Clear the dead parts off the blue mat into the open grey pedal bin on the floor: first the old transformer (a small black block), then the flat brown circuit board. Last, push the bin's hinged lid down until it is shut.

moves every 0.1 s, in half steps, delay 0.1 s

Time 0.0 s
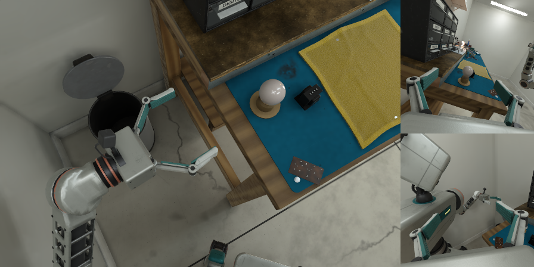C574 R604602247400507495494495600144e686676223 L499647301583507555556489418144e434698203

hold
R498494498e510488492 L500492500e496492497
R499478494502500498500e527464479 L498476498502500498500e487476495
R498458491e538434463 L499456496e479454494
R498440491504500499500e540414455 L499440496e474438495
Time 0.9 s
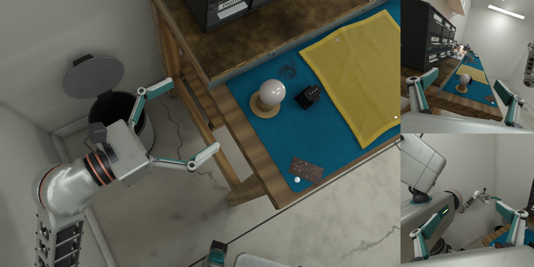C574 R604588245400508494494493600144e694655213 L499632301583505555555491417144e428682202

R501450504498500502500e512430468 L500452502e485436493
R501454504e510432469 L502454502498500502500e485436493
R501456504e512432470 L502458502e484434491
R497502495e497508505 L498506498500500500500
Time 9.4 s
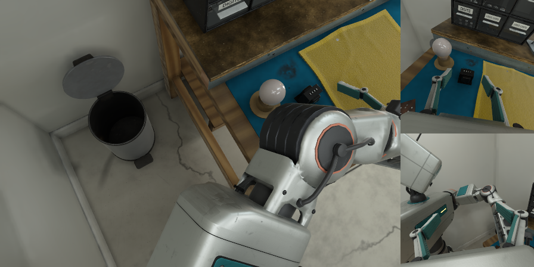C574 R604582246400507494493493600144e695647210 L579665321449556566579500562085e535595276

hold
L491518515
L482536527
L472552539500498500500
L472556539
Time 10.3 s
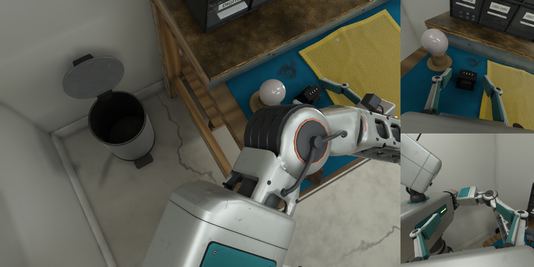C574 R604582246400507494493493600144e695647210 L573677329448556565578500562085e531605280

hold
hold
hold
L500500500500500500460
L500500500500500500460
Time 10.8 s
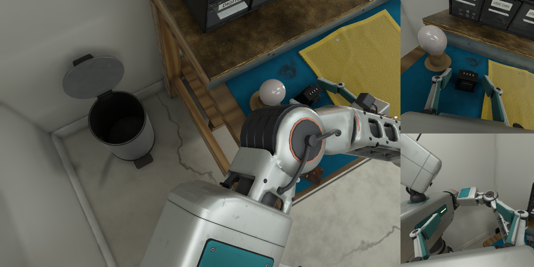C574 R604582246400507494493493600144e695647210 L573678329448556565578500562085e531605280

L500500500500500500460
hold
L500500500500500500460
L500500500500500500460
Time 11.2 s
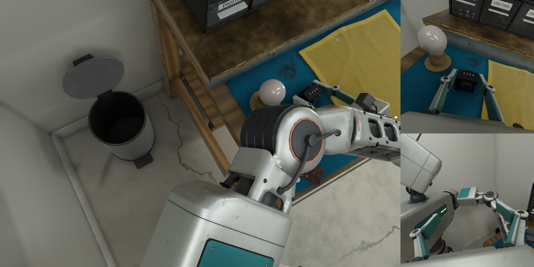C574 R604582246400507494493493600144e695647210 L573678329448556565578500562046e530605280

L500500500500500500490
L500500500500500500490
L500500500500500500490
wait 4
L504476499
L506448499500502500500
L504408499
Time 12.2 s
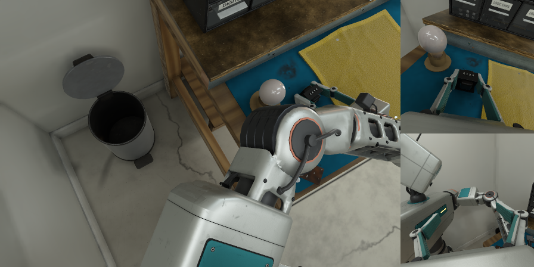C574 R604582246400507494493493600144e695648210 L573677329449556565578500562045e530603280

L496382499500504498500
L477372502
L456372508e432412505
L428384512500502500500e411420509
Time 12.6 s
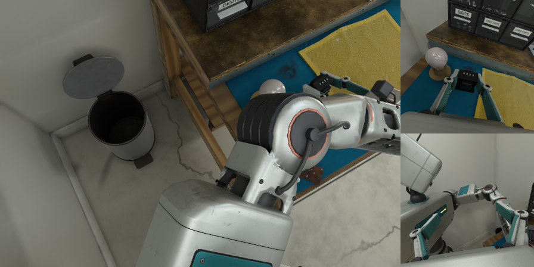C574 R604582246400507494493493600144e695647210 L572658329451556566580499560045e524589280

L409400517
L388422521
L377440523498500500500
L369460525
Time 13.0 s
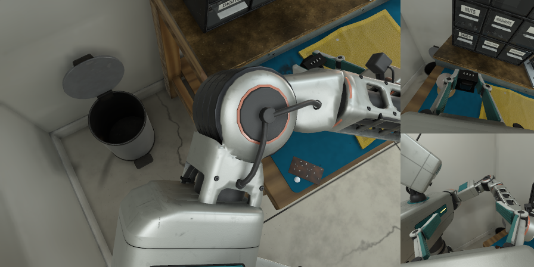C574 R604582246400507494493493600144e695647210 L556641332452557567581499559045e504578282

L364474526
L364488526500498502500e365510502
L364498528
L364510528
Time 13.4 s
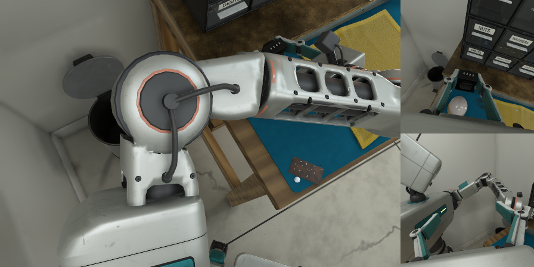C574 R604582246400507494493493600144e695648210 L533637337453557567581499559045e480579283

L364518528500496502500
L367528525
L371536525
L375548526
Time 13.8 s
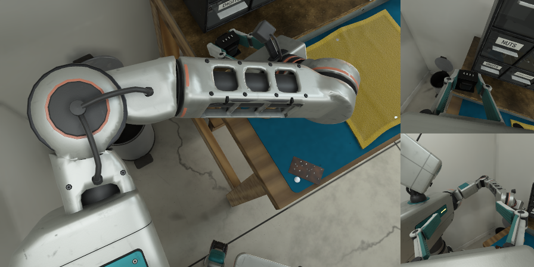C574 R604582246400507494493493600144e695648210 L510641342451557566580499560045e459586280

L376554529
L380560527
L383566526
L387574525
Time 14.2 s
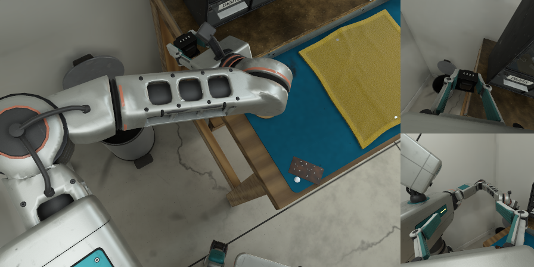C574 R604582246400507494494493600144e695648210 L489651347451557566580500560045e442597274

L391580523500498502500
L397586525
L402590523498500500500
L404594524
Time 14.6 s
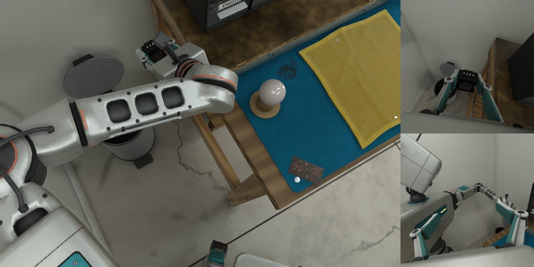C574 R604582246400507494494493600144e695648210 L468667351450557565579501561045e431606267

L404596522e465532469
L406598522498500500500
L410600521496500499500
L412602521495500497500
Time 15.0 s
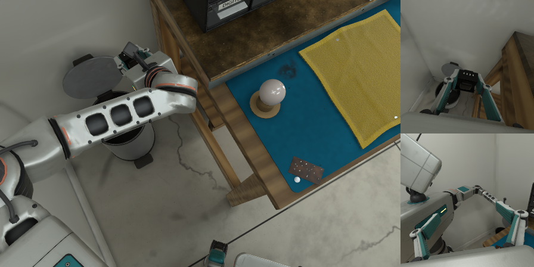C574 R604582246400507494494493600144e695647210 L453682355450558564579501561045e426612262

L413604519495502497500
L415604520495502497500
L417606518495502497500
L419608519495502495500e511528508
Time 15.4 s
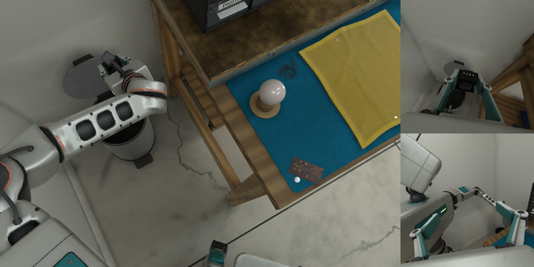C574 R604582246400507494494493600144e695647210 L438700359451561562580502560045e425617261

L423610517495502495500
L427614516493504495500
L432616515491504494500
L440620513491504492500
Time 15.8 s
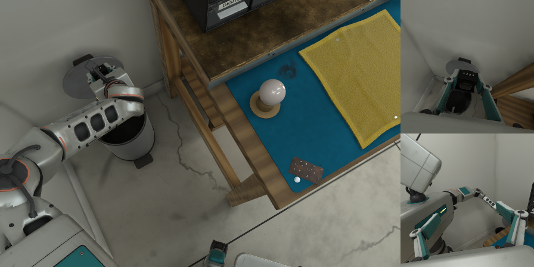C574 R604582246400507494494493600144e695647210 L424719362454565561581503559045e429624263

L449622510492504490500e539570518
L464618505492506490500
L475610503490506490500
L490592500492506490500
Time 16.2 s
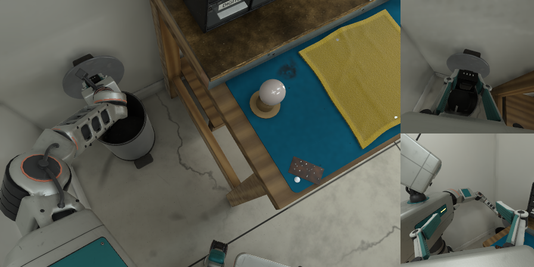C574 R604582246400507494494493600144e695647210 L415740363459570558583502556045e436636266

L498572500493506493500
L502542498
hold
L502502500
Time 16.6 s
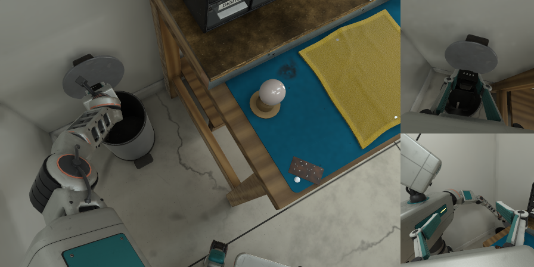C574 R604582246400507494494493600144e695647210 L414752363464574557585501553045e441643268

hold
hold
L502500500
R502508500e504504499 L500506498e496506499
R502520502e511514498 L501520496498500500500e490520498
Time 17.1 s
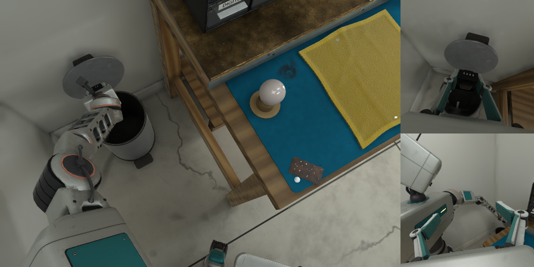C574 R604583246400507494493493600144e695648210 L414753363464574557585501553045e442643268

R501534504498500500500e516528501 L499536494e483536495
R501548506e517542505 L499550494e478550496
R501558506498500502500e517554505 L499562496498500500500e480560496
R503568505498500502500e518564503 L497568493e482566498
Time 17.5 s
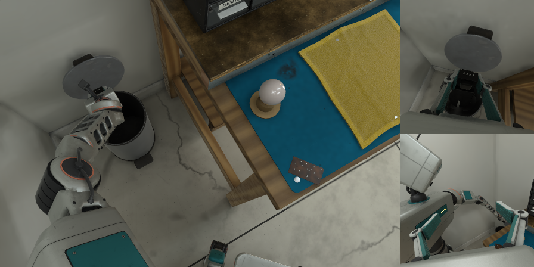C574 R604589247400507494494494600144e698654210 L414760362464575556584501553045e439651267

R503562505e516564509 L497564495e480562500
R502560502e514562513 L499562496500500502500e478560500
R502554502498500500500e515558519 L499554496e475552501
R502554502e514560521 L501554496e475552501
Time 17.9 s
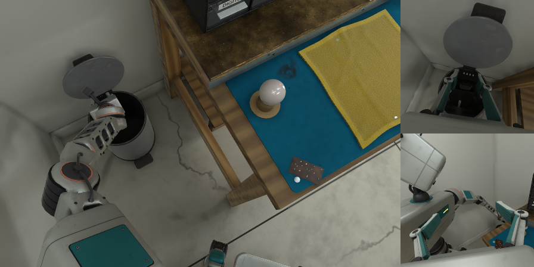C574 R604600248400507494494495600144e701665212 L414771361463575555584502554045e436662267

R502554502e514560523 L499552496500500500500e475550501
R500554500e514562521 L498554498e477552502
R502552500500500502500e514560523 L498550498e477550502
R502552500e513560525 L500550498e477550502
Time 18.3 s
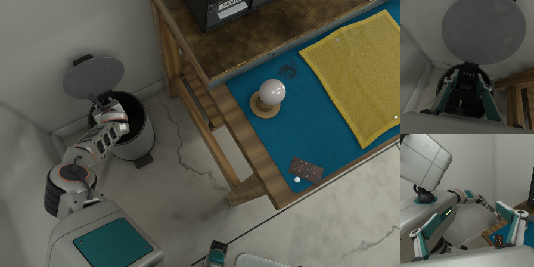C574 R604609248400507494494496600144e703675215 L413781360463576554584503554045e432671268

R502550500e513560527 L500548500e477550502
R500550498e513558529 L500548500500500500500e479550502
R499550496e513558529 L500548502e482552500
R499548496e515554529 L500544502e480548500
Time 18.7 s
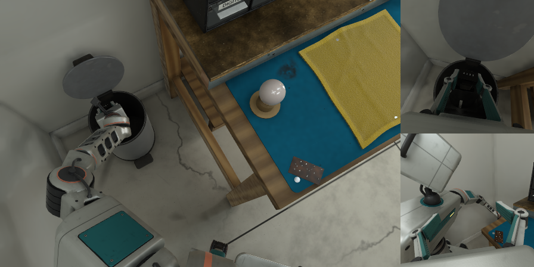C574 R604618248400506494494496600144e705685220 L413790360463576554584503554045e429679268

R499548496e514554531 L501542504e482550498
R499548496502498500500e514552531 L501540506504500501500e482548498
R500546492e514550531 L504538509504500499500e484548499
R500540492504500499500e514544533 L504530511e482544497
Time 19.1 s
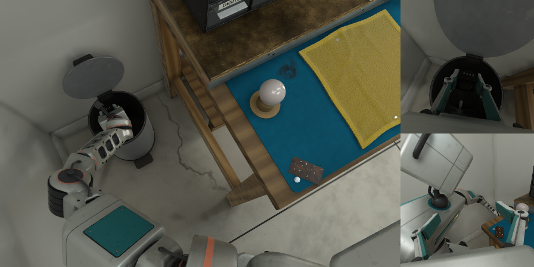C574 R604627248400506494494496600144e708694225 L414798360463575554584503554045e426688268

R498528489504500499500e513532535 L504518513504502499500e483536495
R498514491e509516524 L504502513e487524493
R498504491e506504511 L502494511504500499500
R499500494502500500500
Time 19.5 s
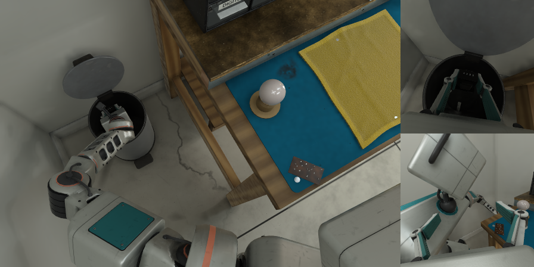C574 R604631246400507494494494600144e710697230 L414801363464574556585501553045e424693268

hold
hold
hold
hold
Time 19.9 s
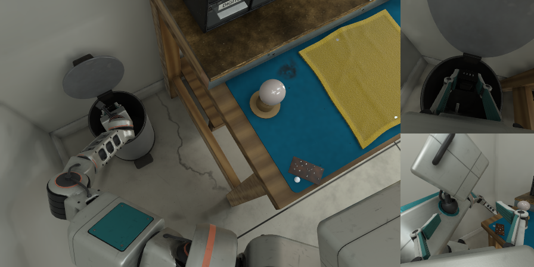C574 R604631246400507495494493600144e710697230 L414801363464574557584500554045e424693268

L503522496495500497500
L503550495489500494500
L505580493484500491500
L504598491480500488500
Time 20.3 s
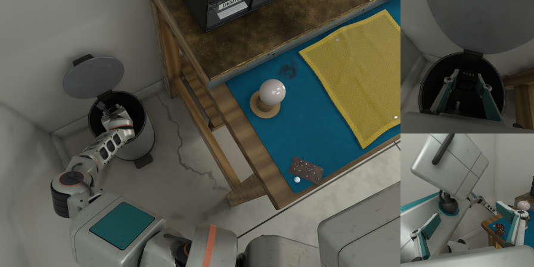C574 R604631246400507495494493600144e710697229 L415808363466578553584500554045e426697269

L506602491482500488500
L505596493484500491500
L503580495487500493500
L503560496491500494500
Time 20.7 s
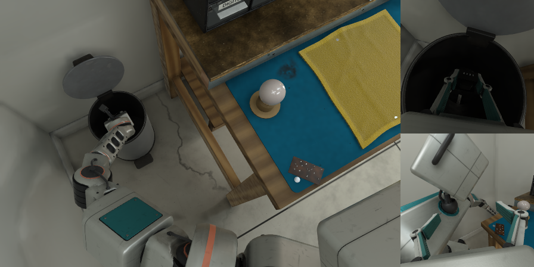C574 R604631246400507495494493600144e710697230 L416825362472585544584500554045e436707275

L500536498495500497500
hold
hold
hold
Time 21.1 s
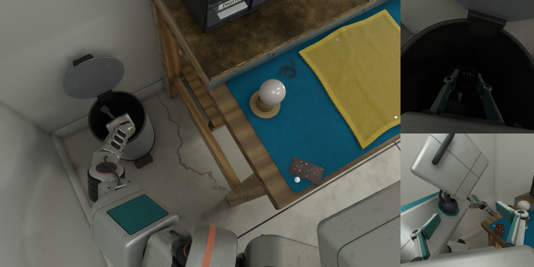C574 R604631246400507495494493600144e710697229 L416830362473587542584500554045e441711277

hold
L500500498500500500527
hold
hold
L500504498
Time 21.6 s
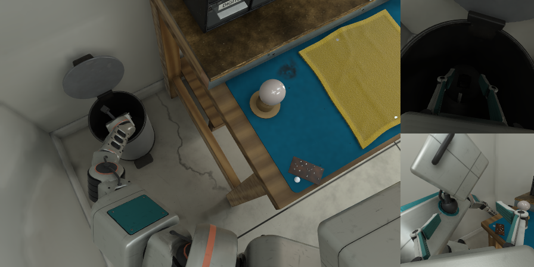C574 R604631246400507495494493600144e710697229 L416829361473586542584500554073e440711277

L500492500
L498468502504500503500
L497438504509500506500
L497410505515500509500
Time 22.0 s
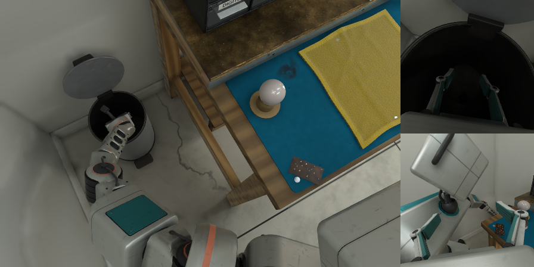C574 R604631246400507495494493600144e710697229 L415825362472585544584501554073e437708276

L496396507518500510500
L495394507518500512500
L496406507518502510500
L496422507516502509500
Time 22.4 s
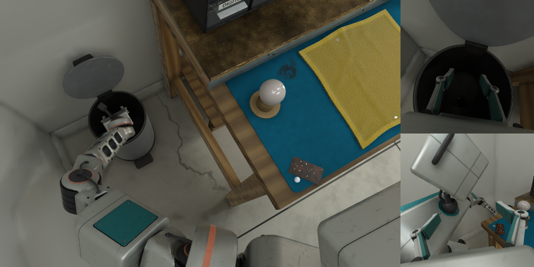C574 R604631246400507495494493600144e710697229 L415808363466578552584500554073e426697269

L497446505513500507500
L497470504
hold
hold
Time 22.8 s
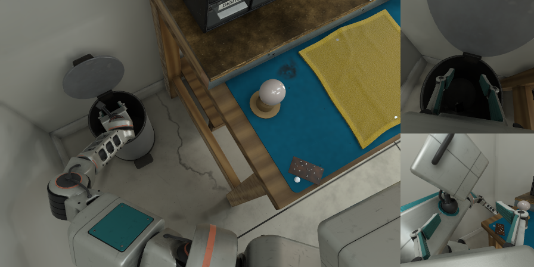C574 R604631246400507495494493600144e710697229 L414801363464574557584500554073e424694267

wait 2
R500494498 L502494502
R498484498e501482496 L501484504e500490498
R499474496502500498500e500468490 L502468509502500500500e501482494
R497462493e498456481 L502456509e504474491
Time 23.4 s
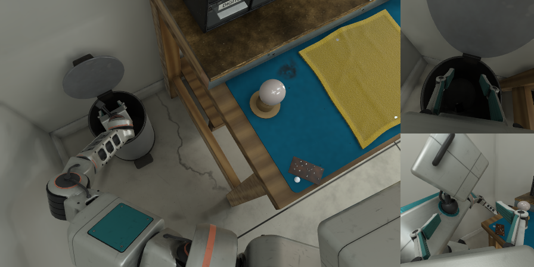C574 R604629245400507495494493600144e710695229 L414798364464574557584500554073e423692267

R499454494502500498500e495448473 L503450507502500498500e506466489
R499446496502500500500e494440470 L501444504502500498500e507460487
R499438496e494432470 L501434504e505454485
R499434496502500498500e493428474 L502430502e503450484
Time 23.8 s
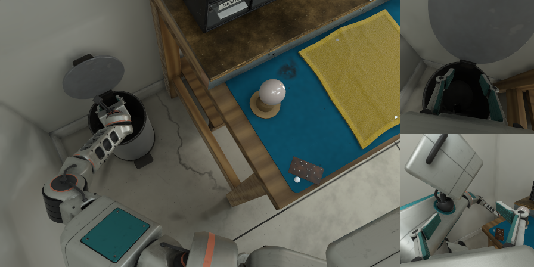C574 R603620244400508494494491599144e709685225 L415788366465573558584498554073e424685265

R498438498e493432472 L500436502500500500500e507454485
R498440498e492434470 L500440500e509454487
R498444498e491438466 L500446498500500500500e513456488
R500444498e491438466 L500444500e514456489
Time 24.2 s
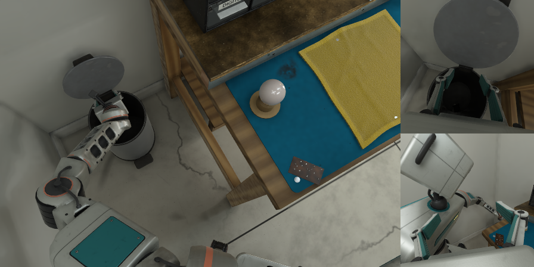C574 R603609244401508494493490599144e708673220 L415777366465573559585498553073e426677262

R500446498e491438466 L500446498e514456489
R500446500e490438467 L500446498e514456489
R500448502e490438467 L500450498e516456491
R502446502e490438469 L500448498e516456491
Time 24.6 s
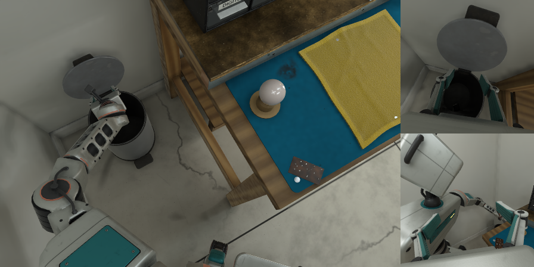C574 R603599243401508494493490599144e706662215 L415767366465573559585498553073e428670260

R500446502e491438472 L498448498e516454491
R502448502e491438474 L498448498e516456491
R502450502e491442474 L499454496e518458493
R502450502e491442476 L501452496e518456493
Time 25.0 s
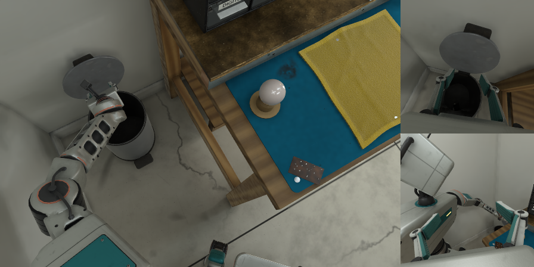C574 R603590244401508494493490599144e704652210 L415758366465573559584498553073e431662259

R500450502498500500500e492440476 L499452496498500502500e520456494
R499448504e492440478 L498450498e520454494
R501448504498500502500e494440480 L499452496e519456496
R501450504e494444480 L499454496498500500500e517456495
